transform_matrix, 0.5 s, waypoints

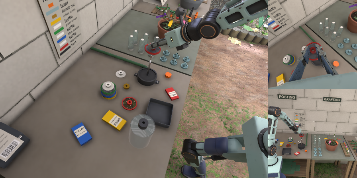R 525 -320 240, 60 -39 -70, -54 -84 0, 24. Base. Camera 468 301 666, 13 -62 -78, -95 -30 8
matrix: 0.586 -0.542 0.603 0.525 -0.379 -0.841 -0.387 -0.320 0.717 -0.002 -0.698 0.240; gripper: 0.024
base: 0.000 0.000 0.000

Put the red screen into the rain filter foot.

matrix: 0.588 -0.544 0.599 0.524 -0.378 -0.839 -0.391 -0.322 0.716 0.004 -0.698 0.229; gripper: 0.015
